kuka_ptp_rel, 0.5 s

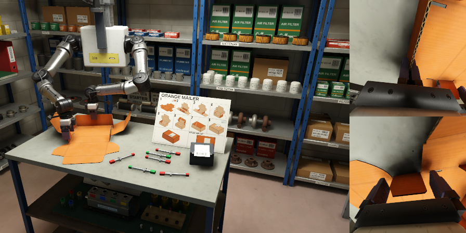R joints 60 18 -81 66 64 -78 -50, 588 -105 45, 0 0 -100, -99 -15 0, 94. L joints 61 15 -99 104 55 -82 12, 380 -16 60, 5 1 -100, 99 14 5, 3. Torso joints 482. Base. Camera 1986 533 759, -92 -1 -39, -2 100 2

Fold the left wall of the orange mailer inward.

R: PTP_REL {A1 -0.95, A2 2.87, A3 -0.15, A4 6.54, A5 -0.89, A6 -1.11, A7 3.50}
L: PTP_REL {A1 -0.06, A2 0.01, A3 -0.02, A4 0.12, A5 -0.03, A6 -0.04, A7 0.10}
L: GRIP(0.0)
